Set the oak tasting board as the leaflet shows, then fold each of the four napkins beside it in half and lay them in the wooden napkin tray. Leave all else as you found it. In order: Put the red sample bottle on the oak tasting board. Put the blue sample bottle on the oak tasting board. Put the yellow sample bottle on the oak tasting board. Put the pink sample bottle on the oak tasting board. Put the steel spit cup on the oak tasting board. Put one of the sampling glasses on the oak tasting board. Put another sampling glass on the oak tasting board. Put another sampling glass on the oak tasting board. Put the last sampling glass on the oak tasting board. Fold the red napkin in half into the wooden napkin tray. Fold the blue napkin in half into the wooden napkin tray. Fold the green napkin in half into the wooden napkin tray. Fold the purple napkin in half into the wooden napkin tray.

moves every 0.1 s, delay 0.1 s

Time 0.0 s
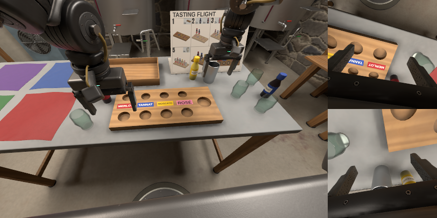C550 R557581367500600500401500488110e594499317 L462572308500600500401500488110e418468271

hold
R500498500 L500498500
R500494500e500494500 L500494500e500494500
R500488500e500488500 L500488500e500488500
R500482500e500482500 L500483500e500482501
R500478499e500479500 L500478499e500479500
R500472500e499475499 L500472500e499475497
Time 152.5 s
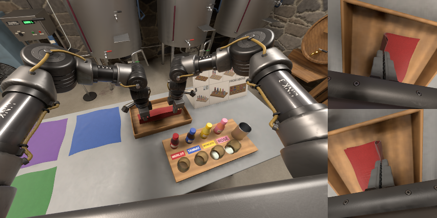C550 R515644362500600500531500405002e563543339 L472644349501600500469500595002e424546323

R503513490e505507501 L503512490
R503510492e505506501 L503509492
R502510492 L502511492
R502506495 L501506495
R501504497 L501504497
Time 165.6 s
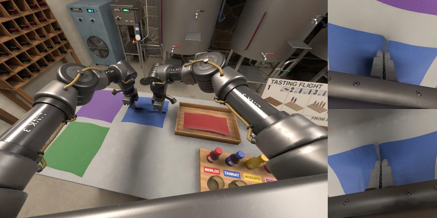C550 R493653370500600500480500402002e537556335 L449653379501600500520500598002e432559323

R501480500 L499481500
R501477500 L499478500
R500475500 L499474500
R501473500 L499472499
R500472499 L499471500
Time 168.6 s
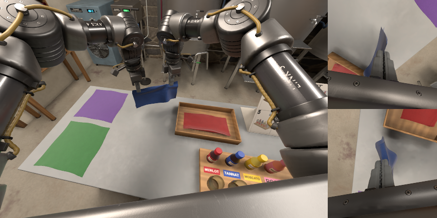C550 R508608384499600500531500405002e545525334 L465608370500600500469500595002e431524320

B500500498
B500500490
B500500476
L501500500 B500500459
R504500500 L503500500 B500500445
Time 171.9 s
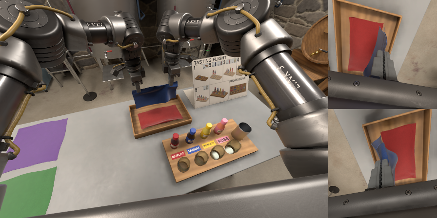C550 R508608384500600500531500405002e545525334 L465608370500600500469500595002e431524320

R500502500 L500502500
R500505500 L500505500
R500508501 L500508501
R500511501 L500511501
R499513502 L500513502
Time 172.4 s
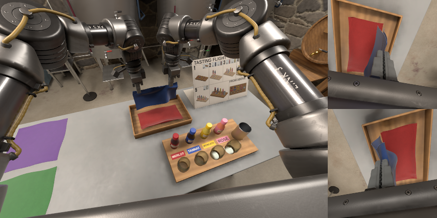C550 R508610384500600500531500405002e545526334 L466611370500600500469500595002e432525320

R499514502 L500514502
R499514502 L500514502
R499512501 L500512502
R499510501 L500510502
R500506501 L500506501
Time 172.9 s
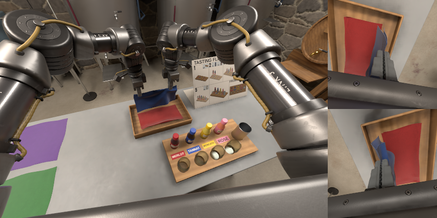C550 R508617385500600500531500405002e543531335 L465617371500600500469500595002e432530321

R500504500 L500504500
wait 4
R500500500
hold
hold
R500502499500500499500 L500501500
R500503499 L500503499
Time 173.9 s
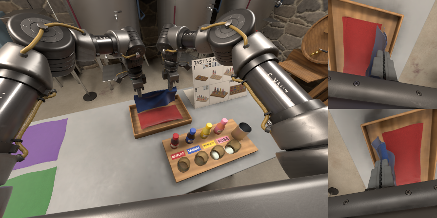C550 R508618385500600500531500405002e543532335 L465619372500600500469500595002e433531321

R501505497 L501506497
R502507496 L502508495
R503510492 L503509492
R504511490 L504510490
R504511487 L504511487
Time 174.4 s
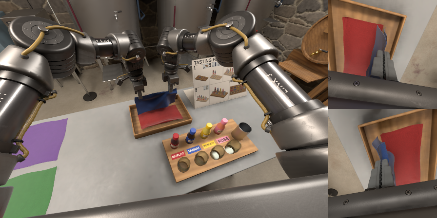C550 R508622384501600500531500405002e545533336 L466622370500600500469500595002e431533322

R504510486 L504511486
R505511485 L504511485
R505511486 L504511486
R505512486 L504512486499500500500
R504512486 L504512486
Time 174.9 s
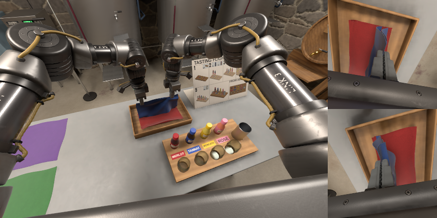C550 R510627377501600500531500405002e552535337 L468627363500600500469500595002e428536322

R504513486 L505513486
R504512487 L504513486
R505512487 L504512486
R505513486 L504512487e496503500
R504513486 L504513487
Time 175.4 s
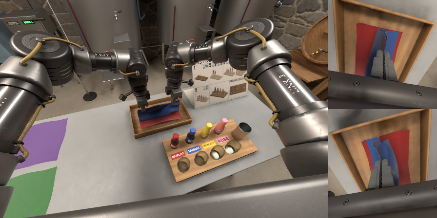C550 R512633371500600500531500405002e558537338 L470633357500600500469500595002e426539323

R504513487 L504513488
R504512489 L504513488
R504513489e506506501 L503512489
R503513490e505505501 L503513489
R503513490e505506501 L503513490
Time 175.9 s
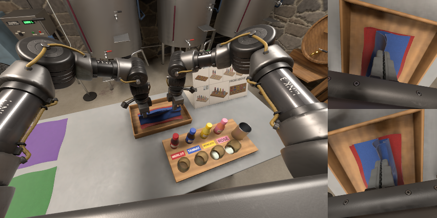C550 R514640365501600500531500405002e562541339 L472640351500600500469500595002e425543323

R503513490e503506500 L503513490
R503513490e503506500 L503512490
R503512491e505508501 L503512490
R503510492e506507501 L503511491
R503510492 L503510492
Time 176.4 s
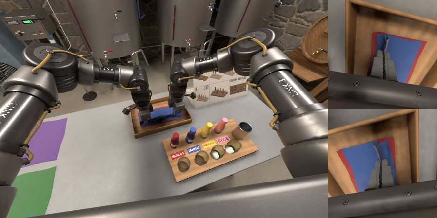C550 R516646360500600500531500405002e564544339 L474645346500600500469500595002e425547323

R503509493 L502509493
R501504496 L501504497
R500503497 L500503498
hold
L500500499
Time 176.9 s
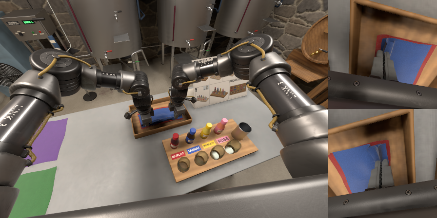C550 R517649357500600500531500405002e565547339 L475649344500600500469500595002e426550323

hold
hold
R501500499 L500500499
R501500498 L500500497
R502499495 L501499495
R503498493 L502499493
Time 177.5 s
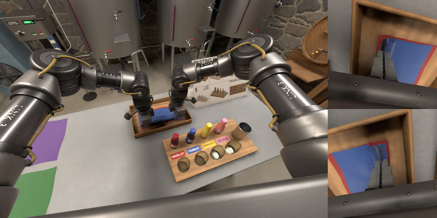C550 R517649357500600500531500405002e565547339 L475649343500600500469500595002e426550323

R503498492 L502499492
R503499492 L502499492
R502499494 L502499494
R502499496 L501499496
hold
